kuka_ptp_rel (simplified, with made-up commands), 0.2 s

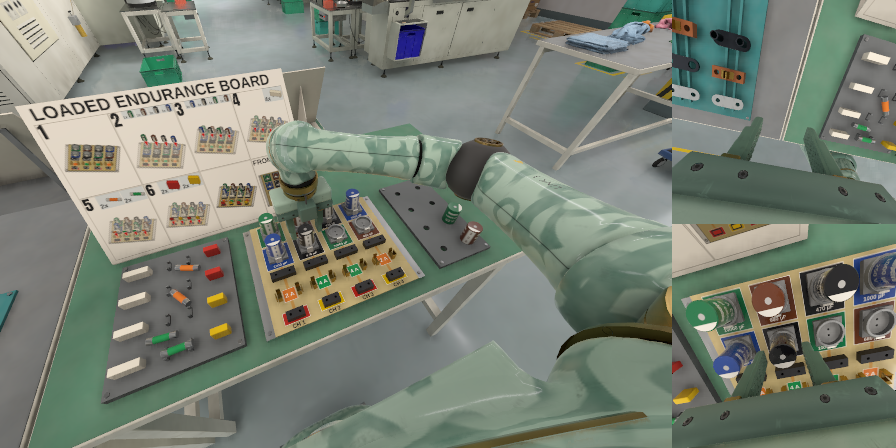R joints 79 26 -78 94 112 -116 104, 494 -104 63, 1 0 -100, 1 -100 0, 49. L joints 110 80 -99 108 131 -114 66, 415 436 164, 0 0 -100, 1 -100 0, 58. Torso joints 323. Base. Head -23 50. Camera 143 -30 495, 60 -25 -76, -39 -92 0

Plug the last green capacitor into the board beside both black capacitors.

R: PTP_REL {A1 2.74, A2 2.58, A3 0.47, A4 2.67, A5 4.33, A6 -2.30, A7 -2.28}
L: PTP_REL {A1 0.04, A2 -0.03, A3 0.00, A4 0.09, A5 0.03, A6 -0.06, A7 0.15}
